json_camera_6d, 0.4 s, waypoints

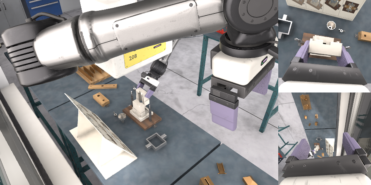R 170 15 394, 19 78 60, -71 53 -47, 94. L 24 1 1383, -51 86 10, -63 -44 64, 74. Base. Camera 1016, -6 -79 -61
{"right": {"position": [0.170, 0.015, 0.394], "rotation": [0.682, 0.332, -0.652, -0.706, 0.532, -0.468], "gripper": 0.094}, "left": {"position": [0.024, 0.001, 1.383], "rotation": [-0.590, -0.265, -0.762, -0.627, -0.444, 0.640], "gripper": 0.074}, "base": [0.000, 0.000, 0.000]}

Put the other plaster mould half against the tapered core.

{"right": {"position": [0.170, 0.015, 0.394], "rotation": [0.682, 0.332, -0.652, -0.706, 0.532, -0.468], "gripper": 0.094}, "left": {"position": [0.026, 0.014, 1.393], "rotation": [-0.590, -0.265, -0.763, -0.627, -0.445, 0.639], "gripper": 0.061}, "base": [0.000, 0.000, 0.000]}
